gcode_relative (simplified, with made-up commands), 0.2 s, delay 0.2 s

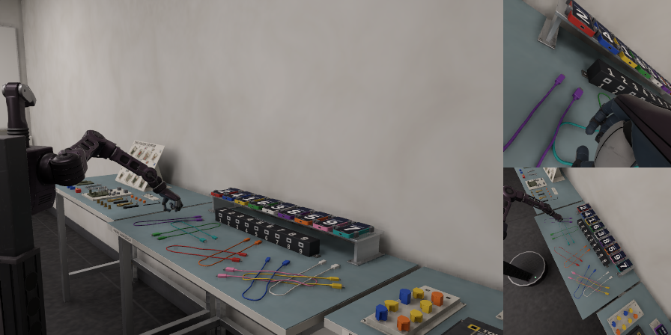R 523 -357 55, 0 0 -100, 33 -94 0, 8, tips 14 25 91, 15 55 92, 5 37 62, -8 34 56, -18 33 50. Base. Camera -1200 -1014 569, 97 17 -17, 17 -98 1

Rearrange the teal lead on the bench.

G91 G1 X-0.1 Y0.2 Z-1.0 A0.0 B0.0 C0.0 S8.6
